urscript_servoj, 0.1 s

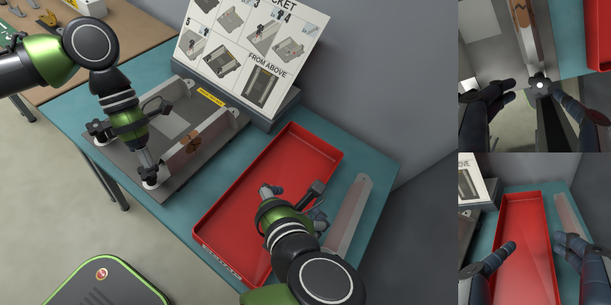R joints 35 -13 104 58 -80 37, 495 -334 133, 74 -7 -67, -9 -100 0, 59, tips 0 -39 145, 12 38 146, -12 38 146. L joints -26 0 98 40 -93 94, 409 -15 100, 5 -2 -100, -41 -91 0, 59, tips 0 39 146, 12 -38 146, -12 -38 146. Torso joints 844. Base. Camera 237 -289 568, 52 23 -82, 55 -83 12
servoj([0.6072, -0.2285, 1.8232, 1.0203, -1.4049, 0.6498]) # right
rq_move(135) # right
set_thumb([0.000, -0.039, 0.145]) # right
set_index([0.012, 0.038, 0.146]) # right
set_middle([-0.012, 0.038, 0.146]) # right
servoj([-0.4462, 0.0044, 1.7104, 0.7014, -1.6237, 1.6487]) # left
rq_move(135) # left
set_thumb([0.000, 0.039, 0.146]) # left
set_index([0.012, -0.038, 0.146]) # left
set_middle([-0.012, -0.038, 0.146]) # left
set_torso([0.844])
set_base([0.000, 0.000, 0.0000])

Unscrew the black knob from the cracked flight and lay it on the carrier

servoj([0.6102, -0.2330, 1.8239, 1.0225, -1.4101, 0.6438]) # right
servoj([-0.4408, 0.0050, 1.6725, 0.6976, -1.6316, 1.6590]) # left
set_thumb([0.000, 0.039, 0.145]) # left
set_base([0.000, 0.000, -0.0001])
